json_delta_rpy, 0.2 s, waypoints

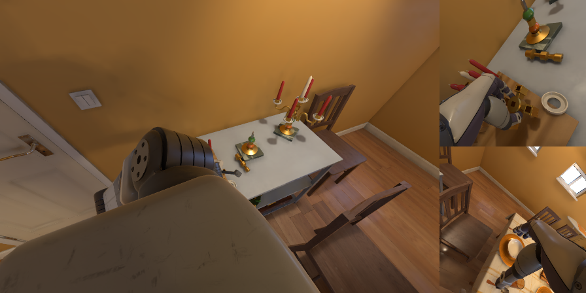R 487 -391 1321, 0 0 -100, 100 0 0, 96, tips 15 -12 123, 21 106 124, 4 106 125, -13 107 122, -28 104 102. L 244 457 869, 0 0 -100, -47 -88 0, 18, tips 15 -24 124, 15 -69 125, 7 -44 67, -10 -40 59, -21 -39 54. Base. Head 66 50. Camera 80 70 1600, 26 59 -77, 92 -40 0

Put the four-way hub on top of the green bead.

{"right": {"position": {"x": 1.0, "y": 0.7, "z": -1.0}}, "left": {"position": {"x": 48.5, "y": 23.6, "z": 27.0}, "rotation": {"roll": 0.0, "pitch": 0.0, "yaw": -3.5}, "grip": 0.03, "thumb": {"thumb_x": 1.8, "thumb_y": -19.8, "thumb_z": -5.0}, "index": {"index_x": 3.0, "index_y": 19.5, "index_z": -5.3}, "middle": {"middle_x": 0.0, "middle_y": 0.0, "middle_z": -3.0}, "ring": {"ring_x": -0.1, "ring_y": -0.9, "ring_z": -1.3}, "little": {"little_x": 0.0, "little_y": -1.0, "little_z": -2.0}}, "head": {"pan": -0.1, "tilt": 0.0}}
